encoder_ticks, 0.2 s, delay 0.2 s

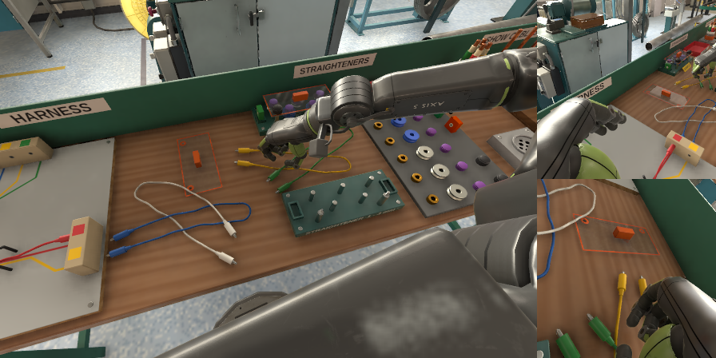R joints 104 68 -121 127 -108 36 -155, 394 -187 28, -4 6 -100, 74 67 1, 10, tips 17 29 106, 17 66 108, 7 43 74, -10 40 66, -21 39 60. L joints -34 109 30 60 160 -96 -42, 394 456 258, -34 -51 -79, -77 64 -8, 96, tips 15 12 123, 21 -106 124, 4 -106 125, -13 -107 122, -28 -104 102. Torso joints 411. Base. Head -23 57. Camera 87 -26 487, 51 -21 -84, -39 -92 0
3230,2827,673,3496,816,2458,280,10,17,29,106,17,66,108,7,43,74,-10,40,66,-21,39,60,1667,3288,2390,2736,3872,952,1568,96,15,12,123,21,-106,124,4,-106,125,-13,-107,122,-28,-104,102,411,0,0,2048,1788,2693

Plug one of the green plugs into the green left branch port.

3187,2791,659,3504,705,2430,380,11,17,29,106,17,66,108,7,44,74,-10,40,66,-21,39,60,1665,3288,2390,2735,3873,953,1567,96,15,12,123,21,-106,124,4,-106,125,-13,-107,122,-28,-104,102,411,0,0,2048,1789,2692
